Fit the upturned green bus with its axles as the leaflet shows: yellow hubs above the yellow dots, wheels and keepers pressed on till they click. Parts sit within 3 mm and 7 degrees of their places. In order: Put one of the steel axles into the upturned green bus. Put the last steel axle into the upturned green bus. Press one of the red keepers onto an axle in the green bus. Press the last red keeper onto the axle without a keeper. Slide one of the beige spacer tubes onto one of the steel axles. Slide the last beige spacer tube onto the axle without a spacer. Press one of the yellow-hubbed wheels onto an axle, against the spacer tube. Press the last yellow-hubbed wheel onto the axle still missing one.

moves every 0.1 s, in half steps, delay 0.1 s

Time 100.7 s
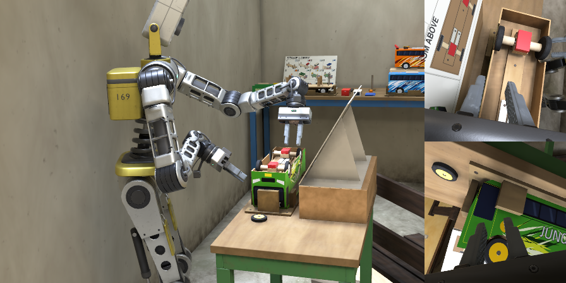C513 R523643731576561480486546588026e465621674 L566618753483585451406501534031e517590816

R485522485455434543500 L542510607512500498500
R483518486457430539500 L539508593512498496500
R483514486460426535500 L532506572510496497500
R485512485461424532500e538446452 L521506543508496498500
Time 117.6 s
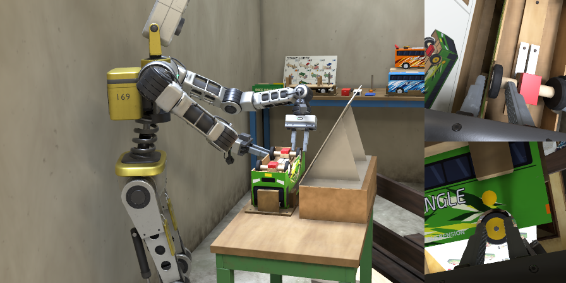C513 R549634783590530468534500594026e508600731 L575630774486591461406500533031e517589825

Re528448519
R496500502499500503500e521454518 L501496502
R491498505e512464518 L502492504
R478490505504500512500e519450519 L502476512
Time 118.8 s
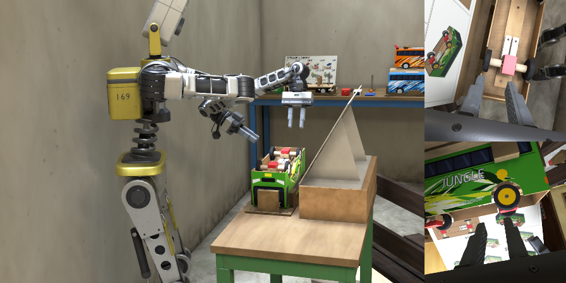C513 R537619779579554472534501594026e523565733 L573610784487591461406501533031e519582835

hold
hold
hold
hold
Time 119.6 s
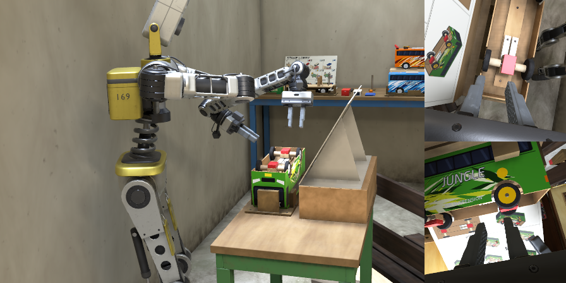C513 R537618779579554471534501594026e522565733 L573610784486591461406500534031e519582835

hold
hold
hold
hold
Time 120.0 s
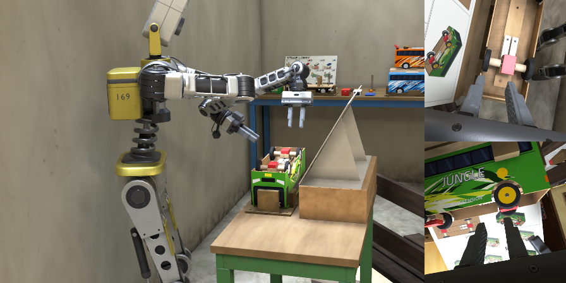C513 R537618779579554471534501594026e522565733 L573610784486591461406500534031e519582835

done
